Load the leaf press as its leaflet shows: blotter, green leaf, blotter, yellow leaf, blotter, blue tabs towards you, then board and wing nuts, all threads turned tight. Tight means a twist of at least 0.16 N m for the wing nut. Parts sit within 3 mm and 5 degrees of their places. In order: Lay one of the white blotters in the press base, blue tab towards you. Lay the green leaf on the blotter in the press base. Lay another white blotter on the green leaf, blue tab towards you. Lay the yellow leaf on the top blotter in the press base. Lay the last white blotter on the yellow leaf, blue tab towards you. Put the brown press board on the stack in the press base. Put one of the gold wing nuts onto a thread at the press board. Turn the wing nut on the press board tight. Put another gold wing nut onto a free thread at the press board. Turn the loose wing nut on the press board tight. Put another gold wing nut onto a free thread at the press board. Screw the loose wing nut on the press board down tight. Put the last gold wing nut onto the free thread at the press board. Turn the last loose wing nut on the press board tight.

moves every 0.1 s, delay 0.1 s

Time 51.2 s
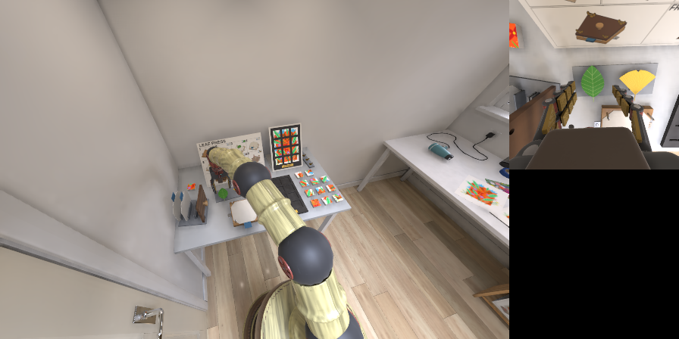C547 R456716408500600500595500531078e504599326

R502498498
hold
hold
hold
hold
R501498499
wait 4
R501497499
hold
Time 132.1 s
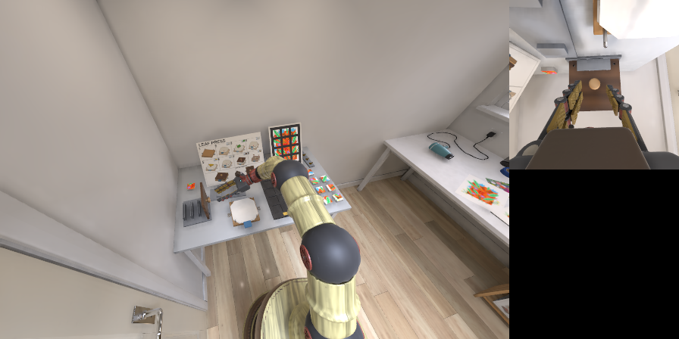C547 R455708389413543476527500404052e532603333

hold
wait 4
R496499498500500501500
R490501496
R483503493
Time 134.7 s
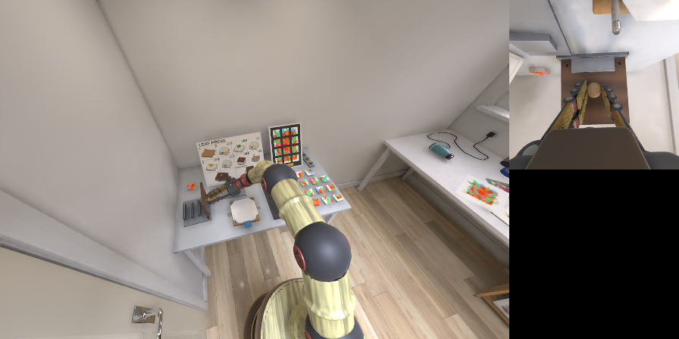C547 R442712385413541475528500404031e524608333

hold
R501497499
R501494499
R501488499
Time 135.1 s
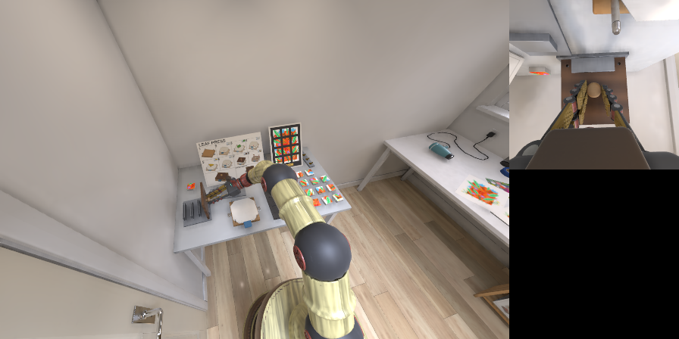C547 R442712385413541475527500404030e524608333

R501479499501500500500
R502471498503500499500
R504466497510499496500
R506466495518497491500
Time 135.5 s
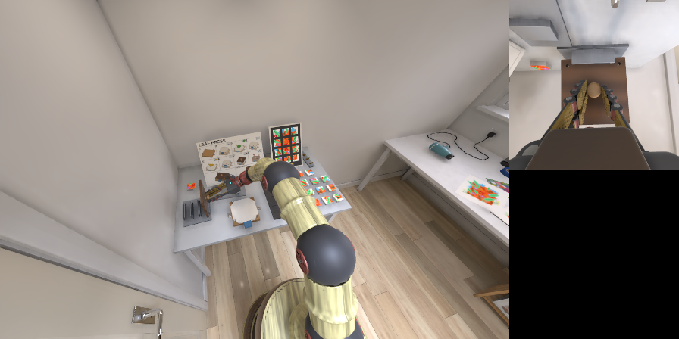C547 R442706385413543476527501404030e525601330

R510469493527494486500
R514474490533492483500
R519479487536489480500
R522484485536486477500
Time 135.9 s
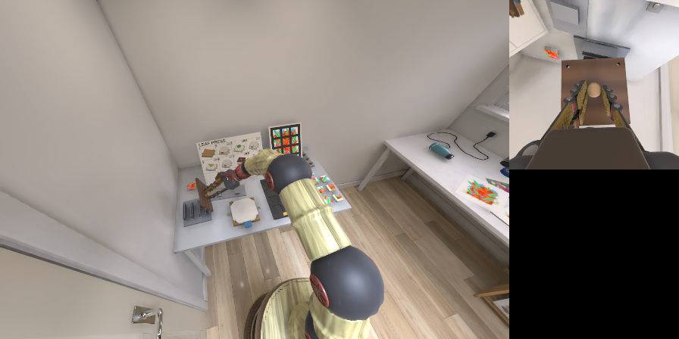C547 R446694382424564490536530412030e526581314

R525490485535484475500
R527497486532481474500
R528504487529478474500
R527509489526476473500
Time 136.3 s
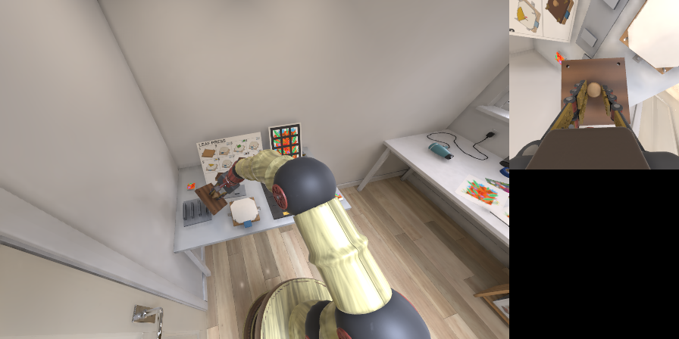C547 R456691377450585514568549445030e527565294

R524513491521476475500
R520513494516477478500
R519515495513477479500
R517516496513476479500
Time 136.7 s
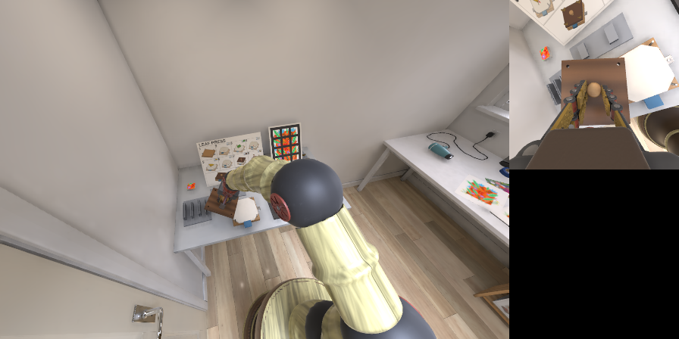C547 R466696373474592530594531487030e525560288

R516516496512477480500
R512512497509483485500
R508507498506489491500
hold
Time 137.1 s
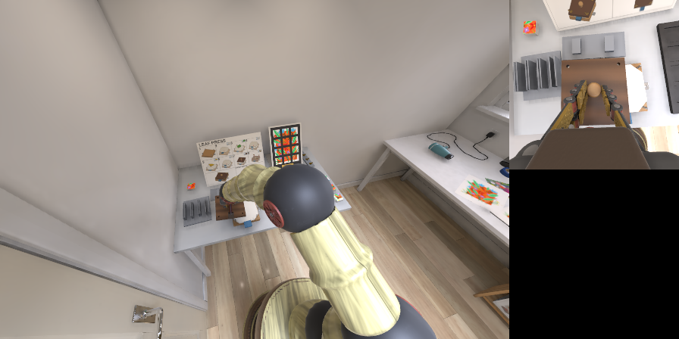C547 R473703372488591539598504521030e523563287

R502500499
hold
hold
hold
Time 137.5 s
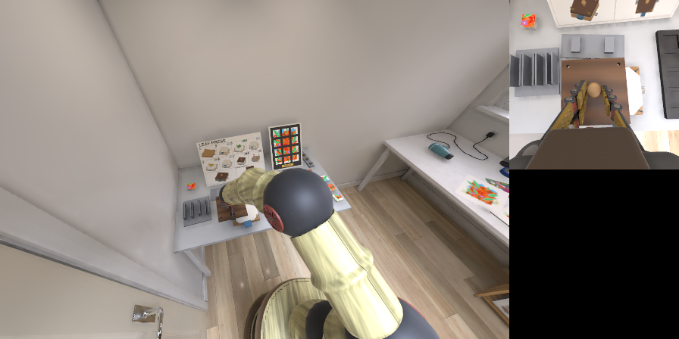C547 R473704372489591540597500525030e522564287

hold
hold
R508499500
R518501502501500500500
R532504505502500500500
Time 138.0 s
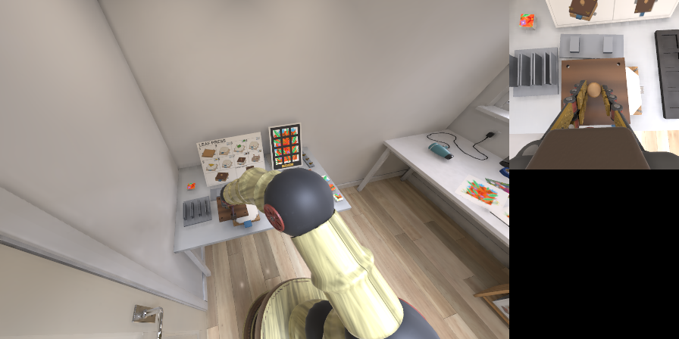C547 R476705372489591540597500525030e523564287

R541507507503500501500
R536510506503500501500
R524511504
R511509501
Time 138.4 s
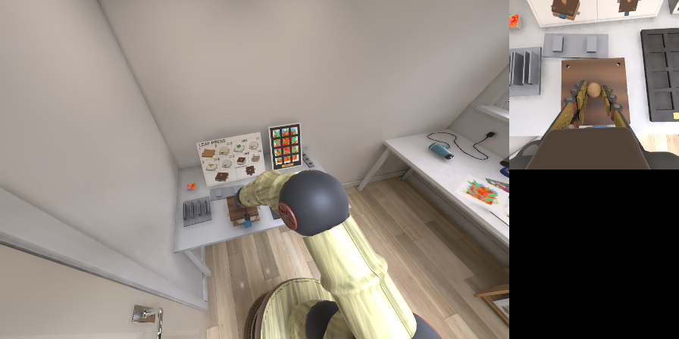C547 R489709375488589543597501526030e528566287

R503506499
R501501499501500500500
hold
hold
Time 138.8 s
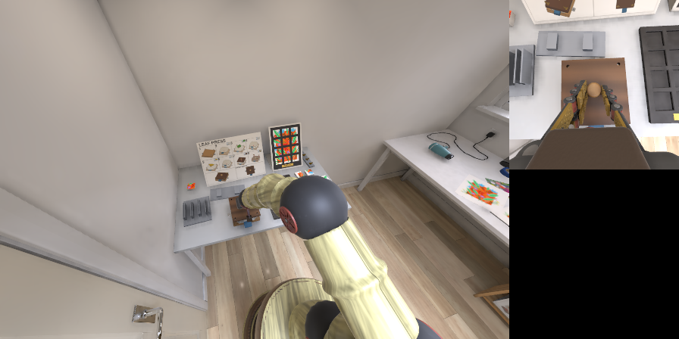C547 R491712375489589544597500525030e530569287

hold
hold
R500500500
R500502500
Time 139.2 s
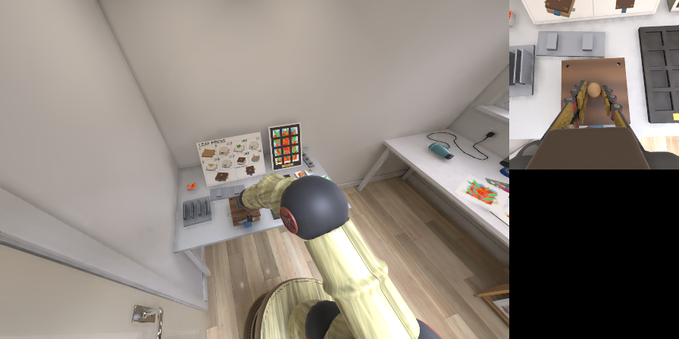C547 R491712376488589544597500525030e530569287

R501504499
R501503499
R501503498
R501503499
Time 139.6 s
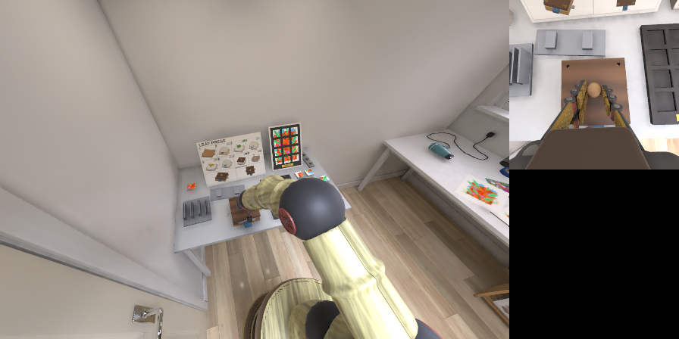C547 R491714376488589544597500525030e530571287

R501503499
R501504499
R501505498
R502505498
